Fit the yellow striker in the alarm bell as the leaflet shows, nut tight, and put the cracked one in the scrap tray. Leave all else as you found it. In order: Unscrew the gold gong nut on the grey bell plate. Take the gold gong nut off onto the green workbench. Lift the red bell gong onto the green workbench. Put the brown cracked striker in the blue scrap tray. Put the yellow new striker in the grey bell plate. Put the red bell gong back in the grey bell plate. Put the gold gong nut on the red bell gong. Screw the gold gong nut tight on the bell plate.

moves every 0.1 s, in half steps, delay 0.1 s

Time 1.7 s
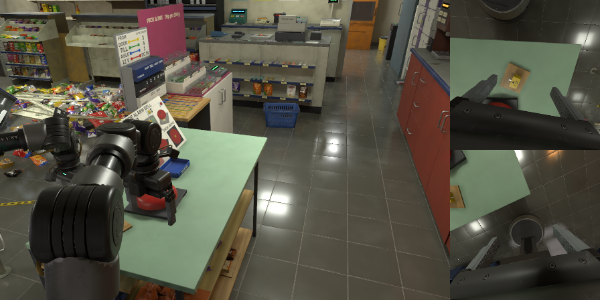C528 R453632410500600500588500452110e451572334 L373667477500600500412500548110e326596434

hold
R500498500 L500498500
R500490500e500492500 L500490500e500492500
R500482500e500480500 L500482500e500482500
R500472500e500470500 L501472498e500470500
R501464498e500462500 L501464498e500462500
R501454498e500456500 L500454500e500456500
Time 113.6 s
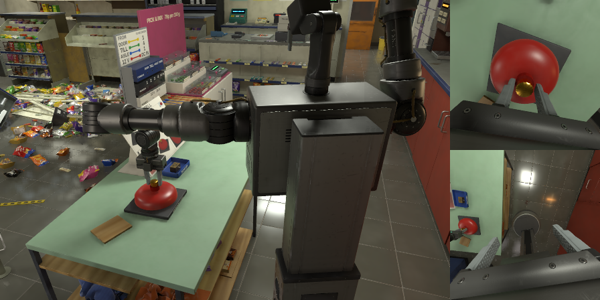C528 R576562559500600500600500504110e615501493 L425690532500600500600500503041e403595482

L500498500500368500500
L500498500500368500500
L500500500499368502500
L500500500499366502500
L502500501500366500500
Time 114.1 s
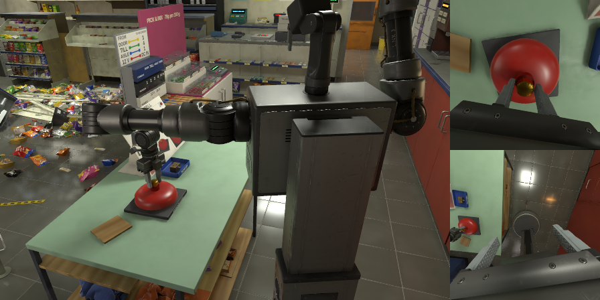C528 R576562559500600500600500504110e615501493 L425690532500600500552500586041e403595482

L500500500500368500500e499498502
L501500498500368500500
L500498500500368500500
L501500498500368500500
L500500500500368500500
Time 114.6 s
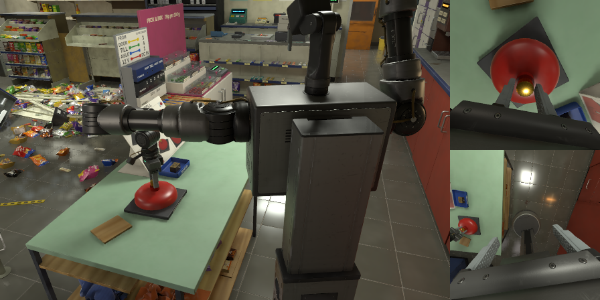C528 R576562559500600500600500504110e615501493 L425690532500600500445500584041e403595482

L500500500500368500500
L500500500500368500500e500498504
L500500500500372500500
L502498501500402500500
L501500498500438500479
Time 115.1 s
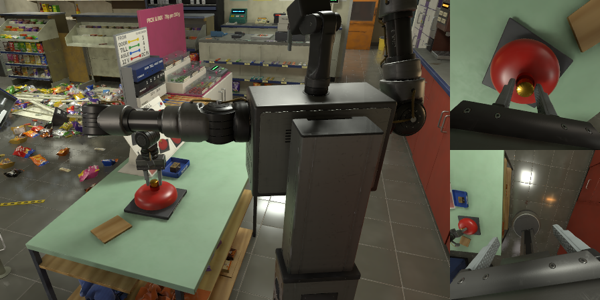C528 R576562559500600500600500504110e614501493 L425690532500600500402500479041e403596482

L501500498500470500500
L500500500500484500500
hold
hold
hold
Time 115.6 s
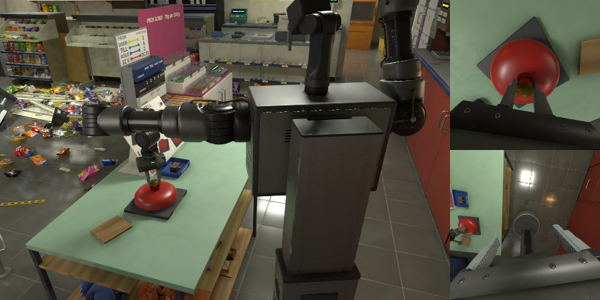C528 R576562559500600500600500504110e614501493 L425690532500600500409500458031e403596482

hold
hold
L502500501500526500500
L502500501500554500500
L502500501500586500500
L502500501500604500500
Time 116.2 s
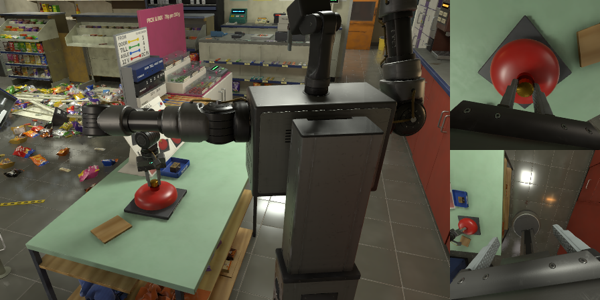C528 R576562559500600500600500504110e614501493 L425690532500600500401500488031e403596482

L502500501500616500500
L502500501500618500500e500494504
L502500501500620500500
L502500501500620500500
L502500501500620500500
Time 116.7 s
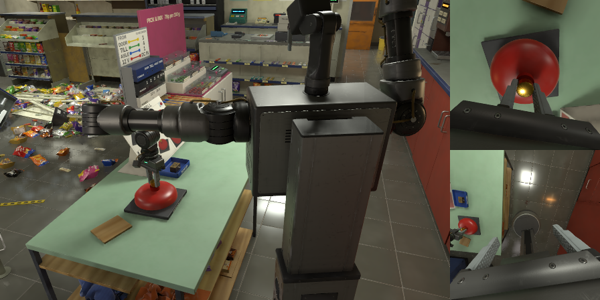C528 R576562559500600500600500504110e614501493 L425690532500600500428500570031e403595482

L502500501500620500500
L502500501500618500500
L502500501500618500500e500494504
L502500501500620500500
L502500501500620500500
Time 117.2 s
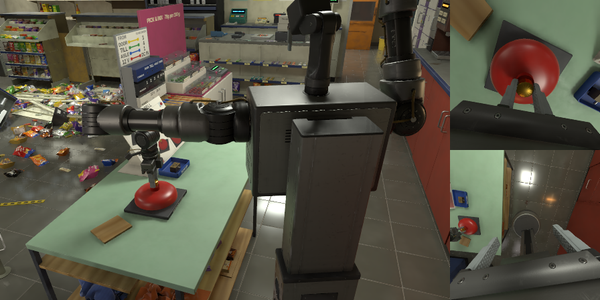C528 R576562559500600500600500504110e614501493 L425690532500600500520500598031e403595482

L502500501499620502500
L502500501499618502500
L502500501499618502500
L503500499499618502500
L503500499499620502500e500494504
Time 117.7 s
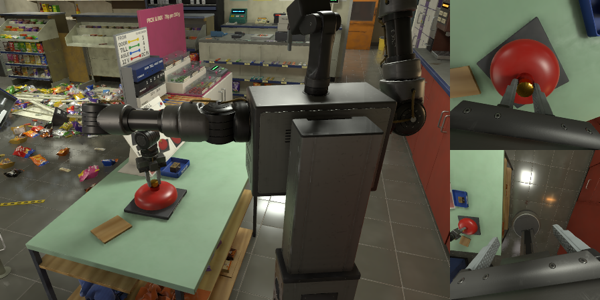C528 R576562559500600500600500504110e614501493 L425690532500600500593500536031e403595482

L502500501500616500500
L502500501500590500500
L502500501500564500500
L502500501500550500500
L502500501500546500500
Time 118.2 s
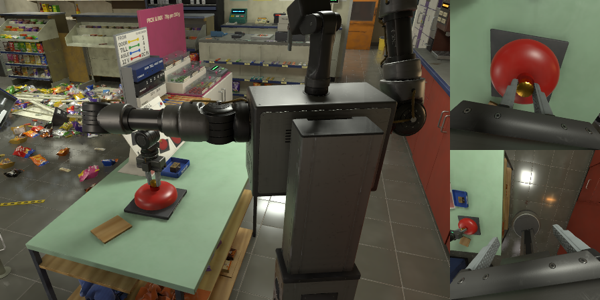C528 R576562559500600500600500504110e614501493 L425690532500600500592500460031e403594482

L502500501500544500500
L502500501500546500500
L502500501500546500500
L502500501500544500500
L502500501500530500500
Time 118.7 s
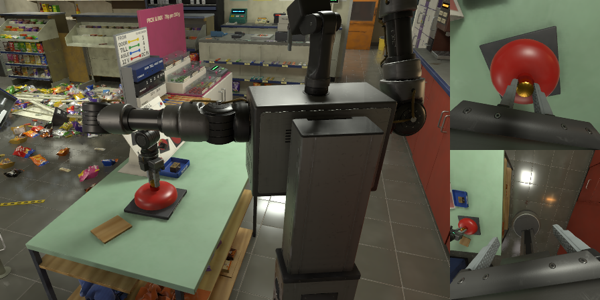C528 R576562559500600500600500504110e614501493 L425690532500600500571500430031e403594482

hold
hold
hold
L502500501500506500516
hold
hold
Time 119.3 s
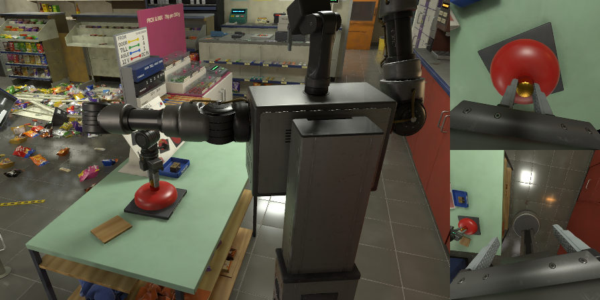C528 R576562559500600500600500504110e614501493 L425690532500600500565500424031e403595482

hold
hold
hold
L499492497
L499482497
L501460498500500500540
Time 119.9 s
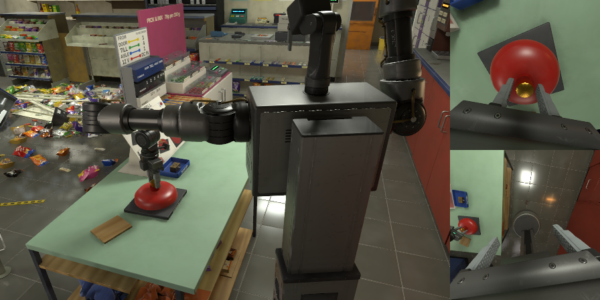C528 R576562559500600500600500504110e615501493 L425690532500600500563500423047e403594482

L504436500500500500540
L515420493500500500540
Re498500499 L531418481500500500540e497474485
L546422470499498502532e500466488
L558436465e498462495
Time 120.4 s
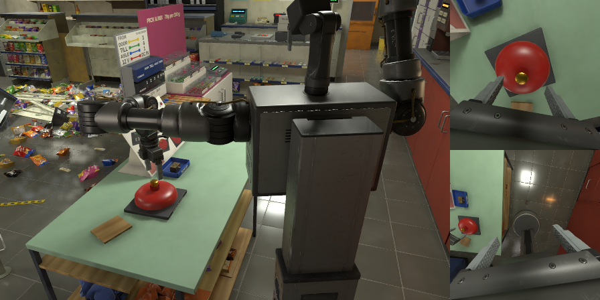C528 R576562559500600500600500504110e614501493 L429673530500600501563500423100e402589478

L560454462e502462501
L547470469e503470504
L529482480e501482503
L515494490e499494502
Le501496503
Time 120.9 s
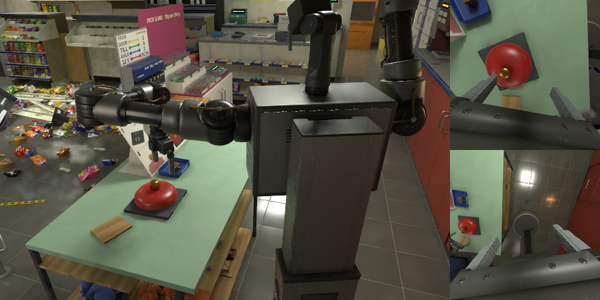C528 R576562559500600500600500504110e614501493 L439664523499600500564501423110e403583478

hold
hold
L500498500
hold
hold
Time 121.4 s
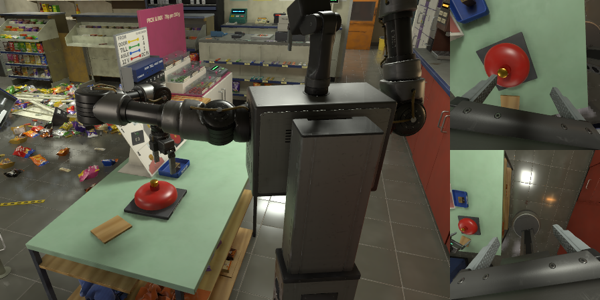C528 R576562559500600500600500504110e614501493 L440664523499600500564500423110e403583478

hold
hold
hold
hold
hold
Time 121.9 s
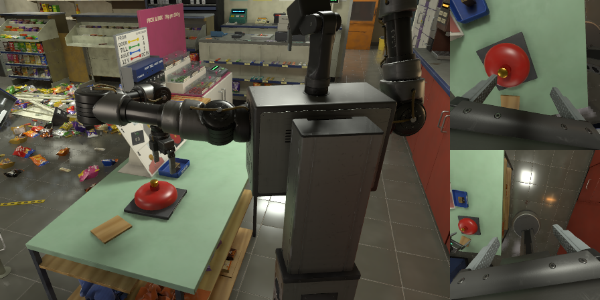C528 R576562559500600500600500504110e614501493 L440664523499600500564500423110e403583478

hold
hold
hold
hold
hold
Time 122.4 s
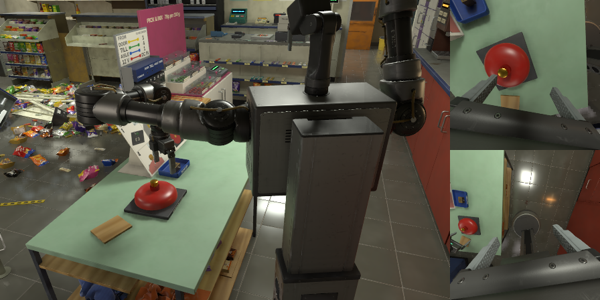C528 R576562559500600500600500504110e614501493 L440664523499600500564500423110e403583478

done
